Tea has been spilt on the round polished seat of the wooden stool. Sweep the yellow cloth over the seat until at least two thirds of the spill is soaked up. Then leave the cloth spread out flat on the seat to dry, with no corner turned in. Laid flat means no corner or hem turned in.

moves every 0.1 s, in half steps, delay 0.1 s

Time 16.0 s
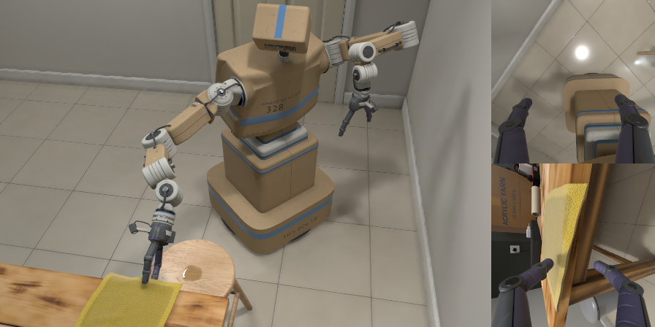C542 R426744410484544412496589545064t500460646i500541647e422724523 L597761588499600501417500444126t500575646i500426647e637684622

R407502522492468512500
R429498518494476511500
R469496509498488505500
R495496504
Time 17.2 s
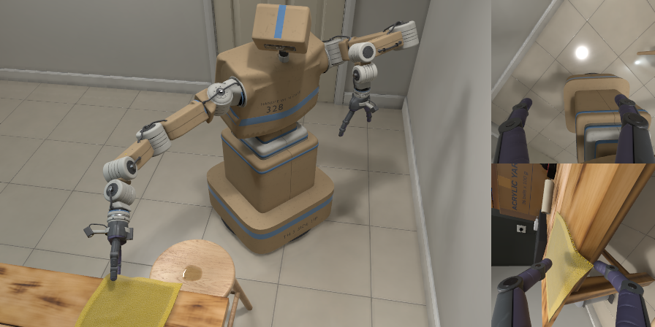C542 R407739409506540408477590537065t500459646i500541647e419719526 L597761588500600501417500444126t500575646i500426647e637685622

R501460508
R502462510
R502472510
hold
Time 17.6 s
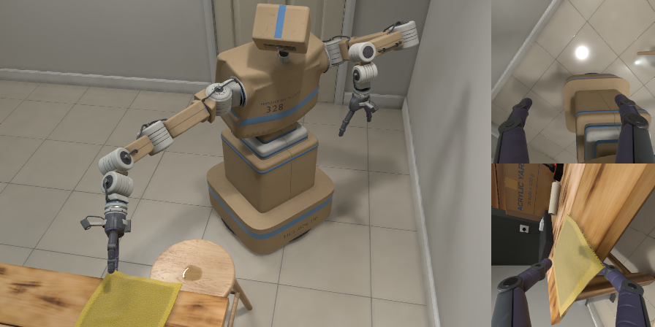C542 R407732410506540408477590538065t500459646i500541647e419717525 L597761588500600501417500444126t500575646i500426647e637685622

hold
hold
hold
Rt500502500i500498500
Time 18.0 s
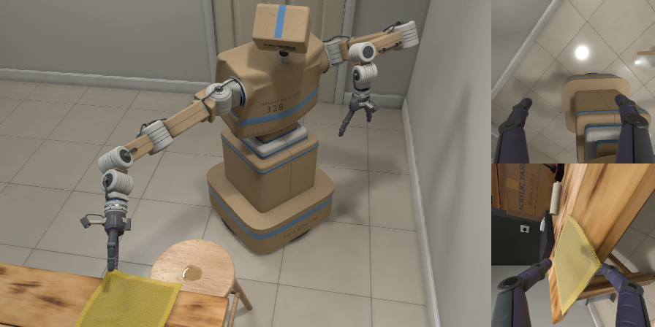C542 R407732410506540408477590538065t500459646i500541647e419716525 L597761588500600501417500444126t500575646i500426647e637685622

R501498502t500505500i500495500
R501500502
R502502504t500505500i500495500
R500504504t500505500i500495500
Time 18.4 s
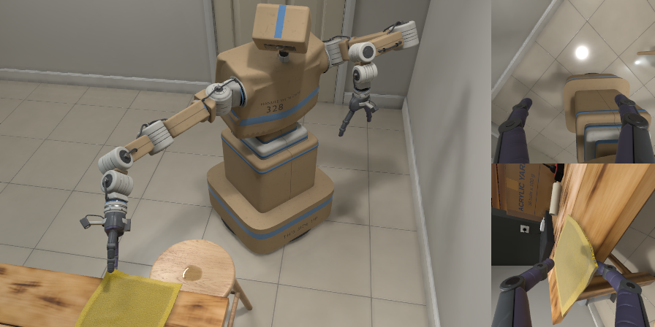C542 R407732409506540408477590538057t500463646i500537647e420716525 L597761588500600501417500444126t500575646i500426647e637685622

R500504504t500505500i500495500
R500504504t500505500i500495500
R501502506t500505500i500495500
R499502507t500505500i500495500
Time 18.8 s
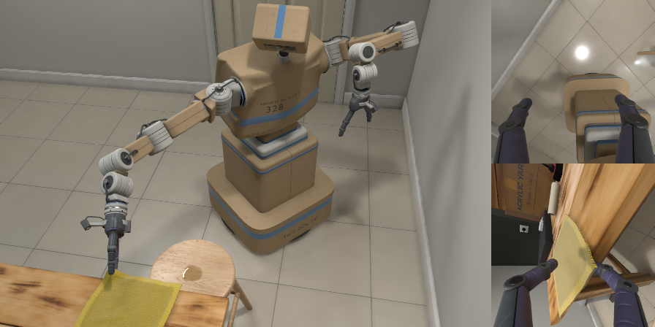C542 R407734410506540408477590538045t500469646i500531647e419717526 L597761588500600501417500444126t500575646i500426647e637685622

R500504509t500505500i500495500
R499504507t500505500i500495500
R501502506t500505500i500495500
R499502507t500505500i500495500
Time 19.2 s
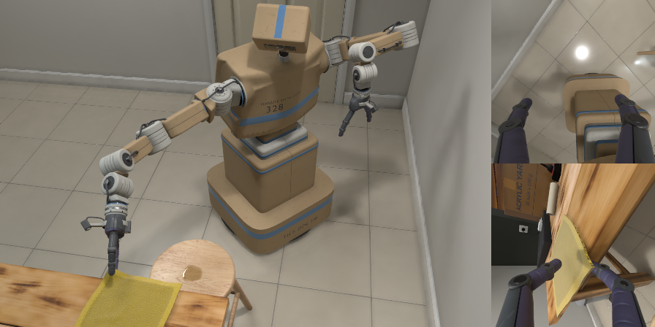C542 R406735410505540408477590538035t500475646i500526647e418718527 L597761588500600501417500444126t500575646i500426647e637685622

R500502509t500505500i500495500
R499504507t500505500i500495500
R501504506t500505500i500495500
R501504506t500505500i500495500
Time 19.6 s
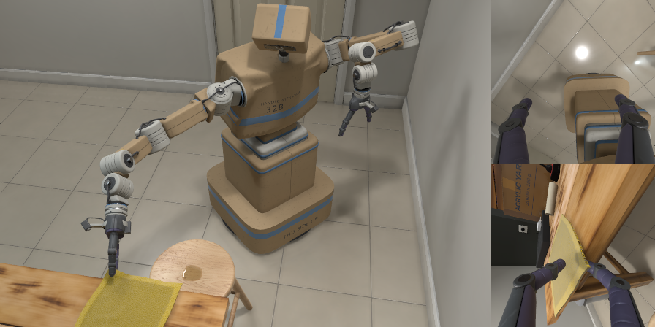C542 R406737411505540408477590538022t500481646i500520647e416718528 L597761588500600501417500444126t500575646i500426647e637685622

R499504507t500505500i500495500
R499504507t500505500i500495500
R499504507t500505500i500495500
R501502506t500505500i500495500
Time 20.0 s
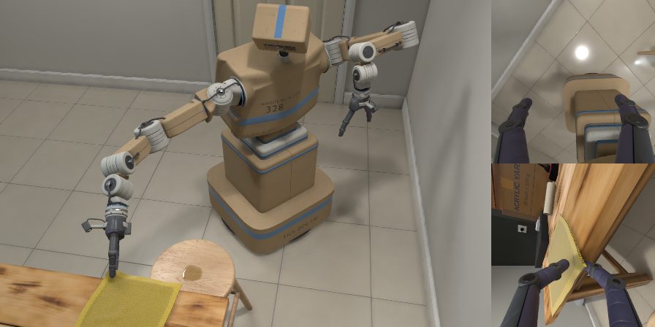C542 R406738411505540408477590538012t500487646i500515647e415719529 L597761588500600501417500444126t500575646i500426647e637685622

R501500506t500505500i500494500
Rt500505500i500494500
Rt500505500i500494500
Rt500506500i500494500
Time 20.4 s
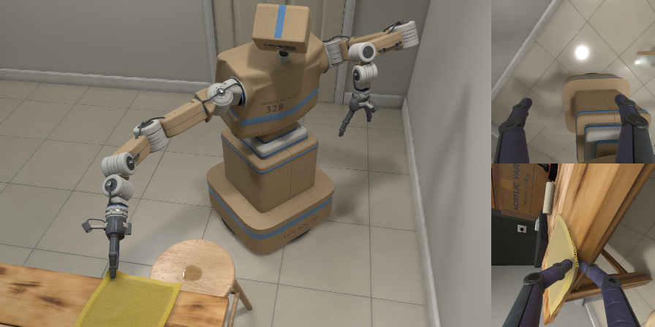C542 R406739412506540408477590538002t500491647i500510647e414719530 L597761588500600501417500444126t500575646i500426647e637685622

Rt500507499i500492499
Rt500504498i500495498
Rt500510495i500486494
Rt500516492i500478489
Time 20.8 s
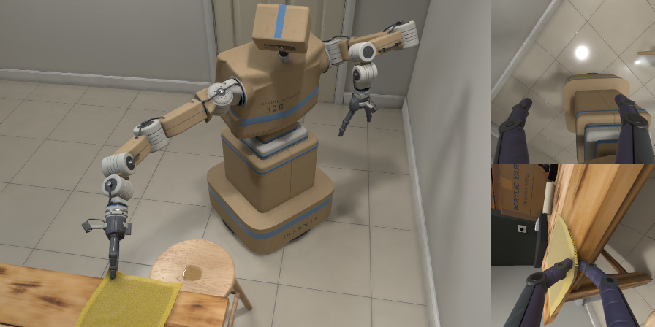C542 R406739412506540408477590538001t500492648i500510648e414719530 L597761588500600501417500444126t500575646i500426647e637685622

R500488504t500519491i500475487e503496497 L501490502e498494501
R501474506499500498500e503484497 L501476502e496480502
R501458506e505470498 L500462504e495464504
R500448504e508460494 L500450504e494452505
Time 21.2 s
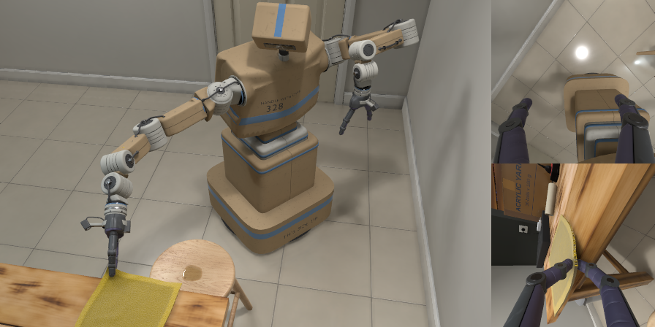C542 R406736412506539408478590537000t500493647i500510648e414717530 L597757588500600501417500444126t500575646i500426647e637683623

R502440504e511456491 L499442503498500501500e490450507
R502446504e512458492 L501446502e492454506
R502448504e508458494 L501450502e491454504
R502456504e507460497 L501458502e491458500
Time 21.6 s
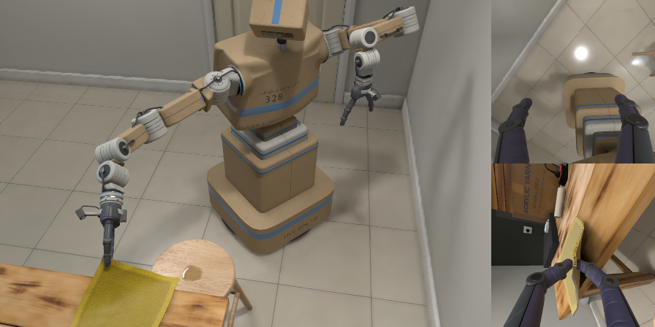C542 R405724412506539408478590537000t500493647i500510648e416706529 L597746588499600501417500444126t500575646i500426647e635670626

R502450504e507456497 L499454503e491456500
R502452504500500500500e507454497 L499454503e491456500
R502452504e507454497 L499454503e492456501
R502456504e507456497 L501458502e491458500
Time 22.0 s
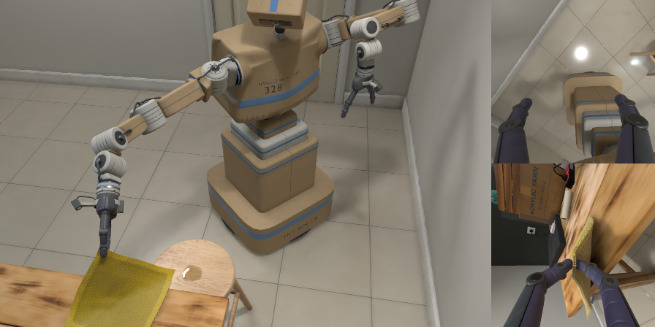C542 R405715412506539408478590537000t500493648i500510648e417696529 L597737588499600501417500444126t500575646i500426647e634661627

R502456504e509456496 L502458504e493460499
R502452504e509452496 L502454504e491456500
R502454504e509452496 L501454502500500500500e491456500
R502460504e509456496 L499460503e492460497
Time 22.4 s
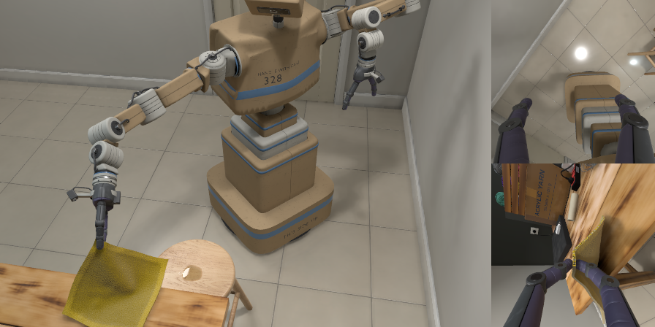C542 R405707412506539408478590537000t500493648i500510648e417689529 L597729588499600501417500444126t500575646i500426647e633654627

R502470504e505462498 L499470503e496466495
R504484505501500502500e504478498
hold
hold
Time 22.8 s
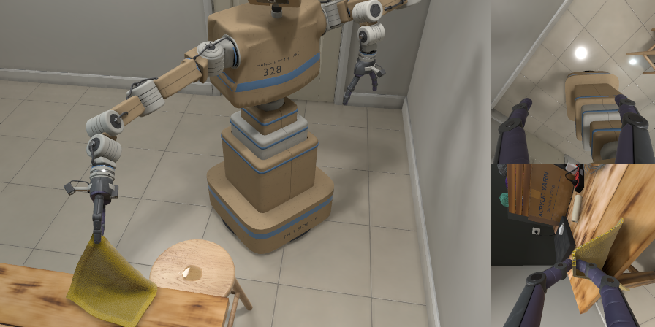C542 R406703412506540408477590538000t500493647i500510648e418681529 L597725588499600501417500444126t500575646i500426647e632648627

L501494502500500500500
hold
hold
hold
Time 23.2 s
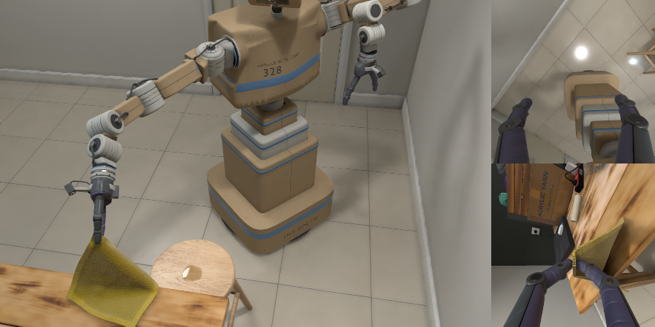C542 R406703412506540408477590538000t500493647i500510648e418681529 L597724588499600501417500444126t500575646i500426647e632648627

hold
hold
hold
hold
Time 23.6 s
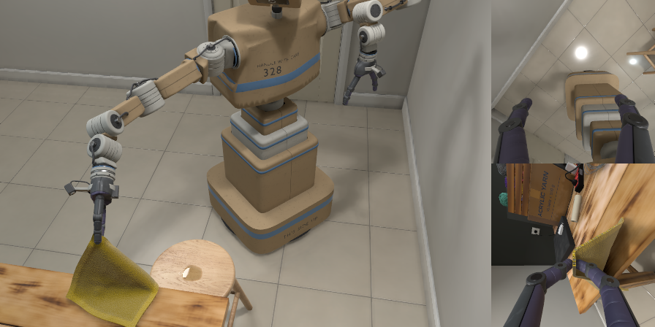C542 R406703412506540408477590538000t500493647i500510648e418681529 L597724588499600501417500444126t500575646i500426647e632648627

hold
hold
hold
hold
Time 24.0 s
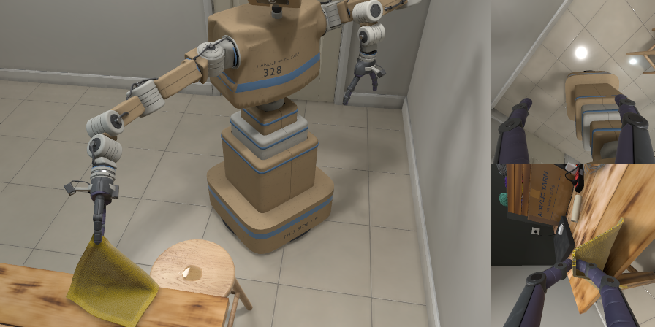C542 R406703412506540408477590538000t500493647i500510648e418681529 L597724588499600501417500444126t500575646i500426647e632648627

hold
hold
hold
hold
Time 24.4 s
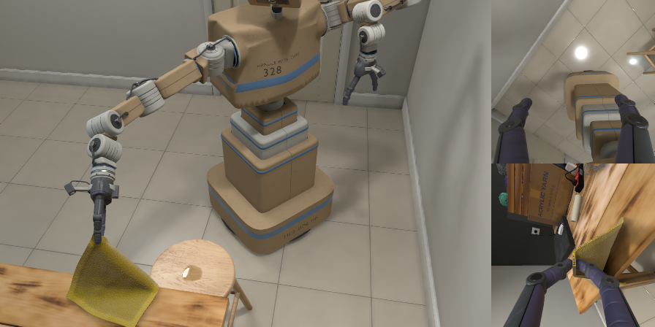C542 R406703412506540408477590538000t500493647i500510648e418681529 L597724588499600501417500444126t500575646i500426647e632648627

hold
hold
hold
hold
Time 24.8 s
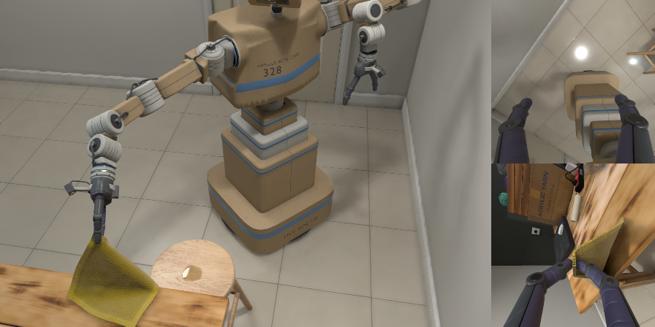C542 R406703412506540408477590538000t500493647i500510648e418681529 L597724588499600501417500444126t500575646i500426647e632648627

hold
R500458511506500504500
R502420519512500508500
R506404528516498511500e550402480 L502498504
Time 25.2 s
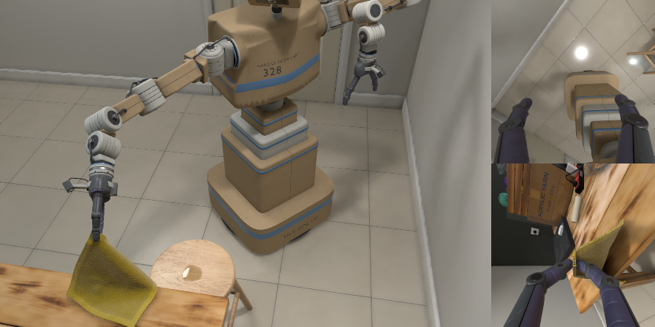C542 R405695413505544410475588541000t500493647i500510648e421675527 L597724588499600501417500444126t500575646i500426647e632648627

R507418534516496512500e537410494
R507446545517490514500e506454508
R498474554515488519500e479502516
R482508563511488526500e455540522
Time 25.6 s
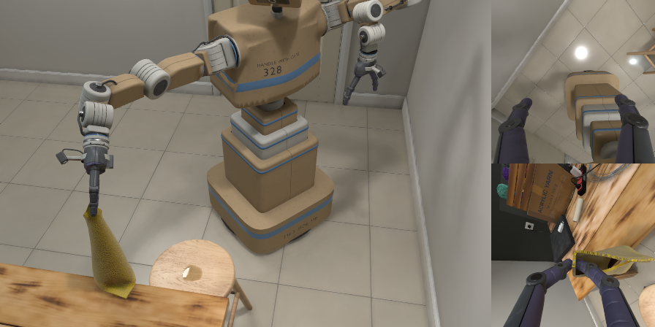C542 R406685419504553415466581548000t500493647i500510648e425664527 L597724588499600501417500444126t500575646i500426647e632648627

R478534573509484531500
R477556580510482533500
R476562583511480530500
R479564580512478527500
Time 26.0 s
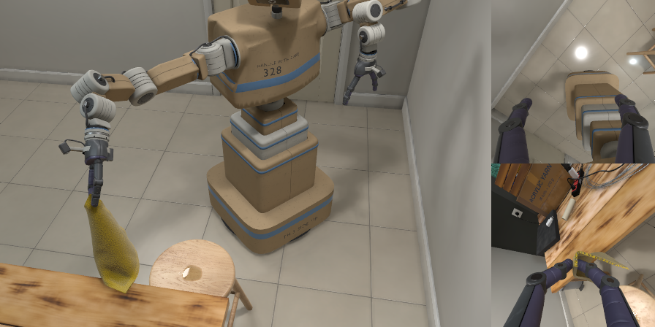C542 R400694435501560420442565548000t500493647i500510648e409676538 L597724588499600501417500444126t500575646i500426647e632648627

R481564574514476527500
R483566569517474523500
R482568563519472518500
R483564556522472514500
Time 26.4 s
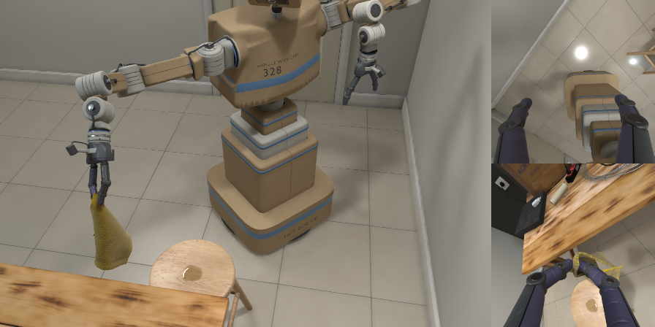C542 R396708449503568427424549543000t500493647i500510648e400677550 L597724588499600501417500444126t500575646i500426647e632648627

R483564551523472516500
R483564551523472516500e497492508
R483562551520472515500e496484511
R483562551520472515500e497482508
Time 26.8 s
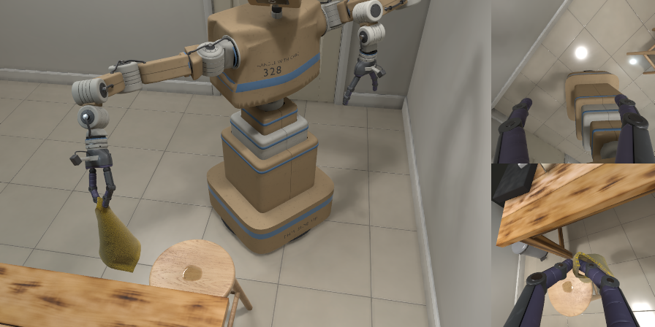C542 R392722459508579439412534533000t500493647i500510648e399675553 L597724588499600501417500444126t500575646i500426647e632648627

R485562550521472517500e501482502
R483562549521472517500e504480498
R484562549521474517500e505484496
R491538533514482511500e506488493
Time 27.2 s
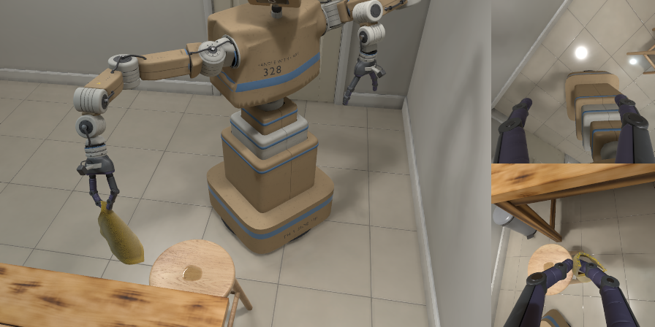C542 R389734468509587451404521520000t500493647i500510648e398672554 L597724588499600501417500444126t500575646i500426647e632648627

R498512514
hold
hold
hold
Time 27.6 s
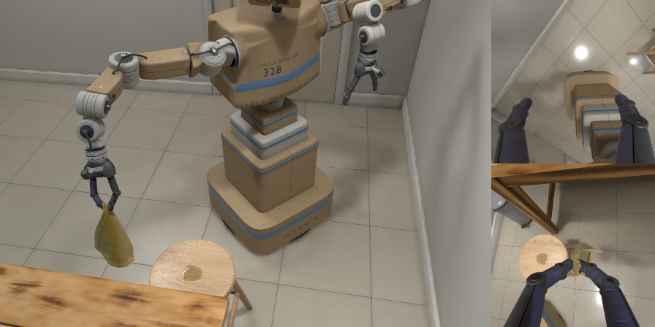C542 R388738470509589456403517516000t500493647i500510648e399670554 L597724588499600501417500444126t500575646i500426647e632648627

hold
hold
R501498502
hold
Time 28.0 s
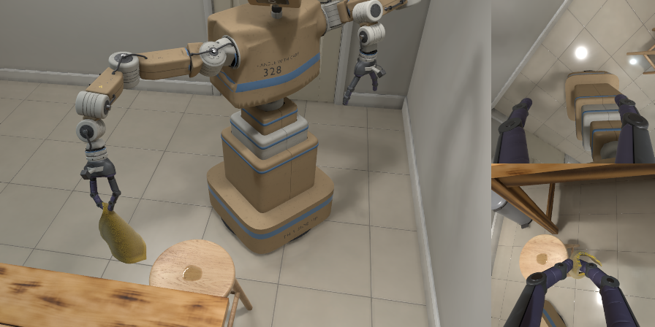C542 R388738470509589456403517516000t500493647i500510648e399671553 L597724588499600501417500444126t500575646i500426647e632648627

hold
R501496502
hold
hold
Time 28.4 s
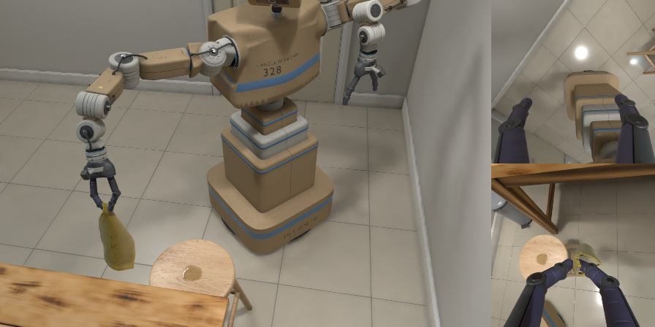C542 R388738470509589456403517516000t500493647i500510648e399671553 L597724588499600501417500444126t500575646i500426647e632648627

hold
hold
hold
hold
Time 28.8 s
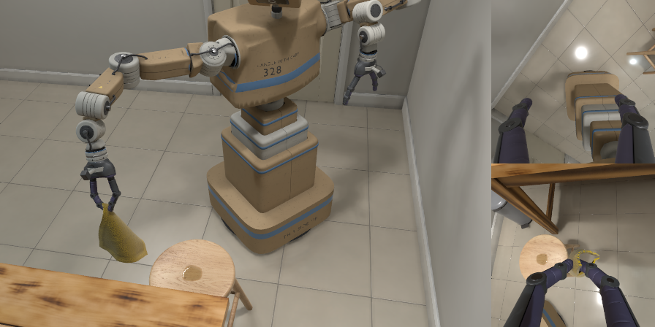C542 R388738470509589456403517516000t500493647i500510648e399671553 L597724588499600501417500444126t500575646i500426647e632648627

hold
hold
hold
hold
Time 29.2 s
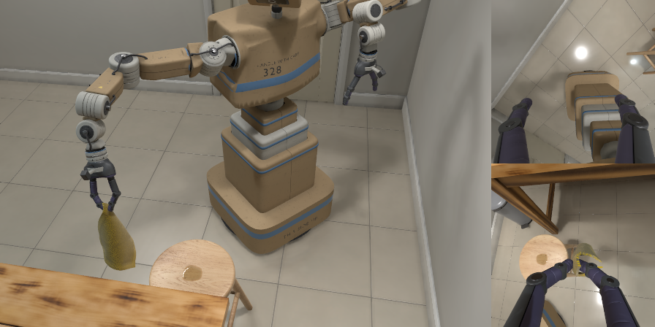C542 R388738470509589456403517516000t500493647i500510648e399671553 L597724588499600501417500444126t500575646i500426647e632648627

hold
hold
hold
hold
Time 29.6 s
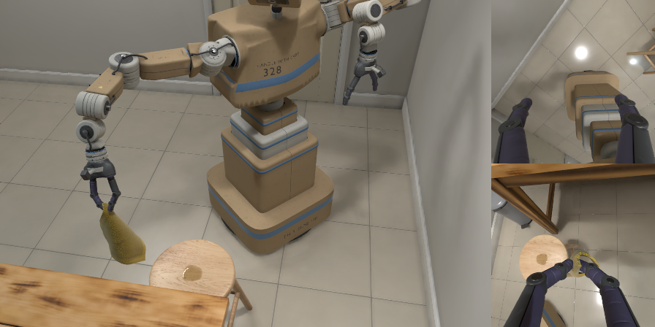C542 R388738470509589456403517516000t500493647i500510648e399671553 L597724588499600501417500444126t500575646i500426647e632648627

hold
hold
hold
hold
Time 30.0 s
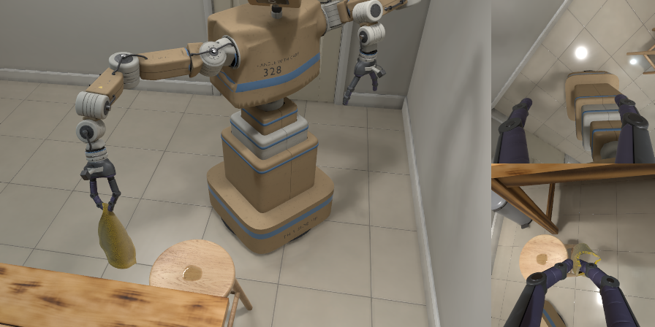C542 R388738470509589456403517516000t500493647i500510648e399671553 L597724588499600501417500444126t500575646i500426647e632648627

hold
hold
hold
hold
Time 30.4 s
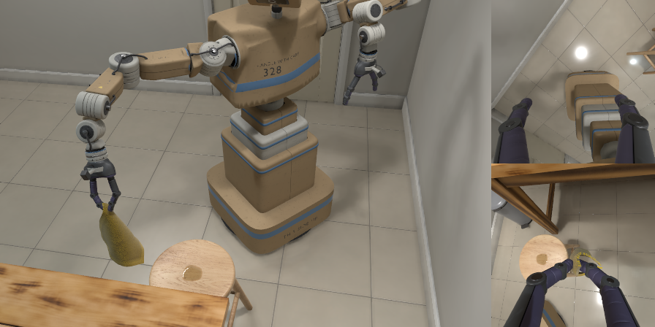C542 R388738470509589456403517516000t500493647i500510648e399671553 L597724588499600501417500444126t500575646i500426647e632648627

hold
hold
hold
hold
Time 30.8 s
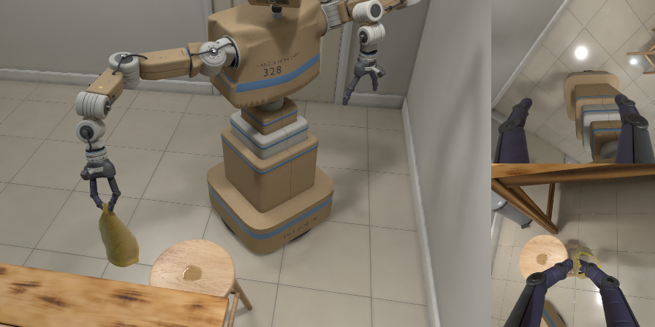C542 R388738470509589456403517516000t500493647i500510648e399671553 L597724588499600501417500444126t500575646i500426647e632648627

hold
hold
hold
hold
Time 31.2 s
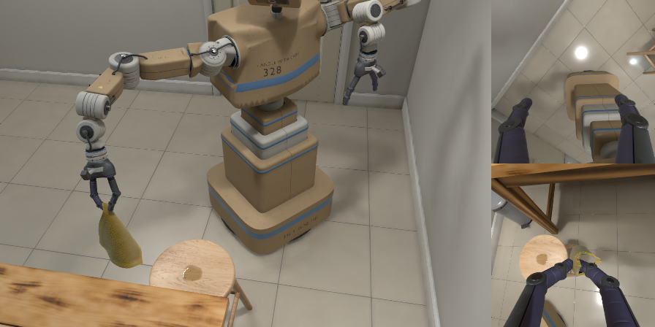C542 R388738470509589456403517516000t500493647i500510648e399671553 L597724588499600501417500444126t500575646i500426647e632648627

hold
hold
hold
hold
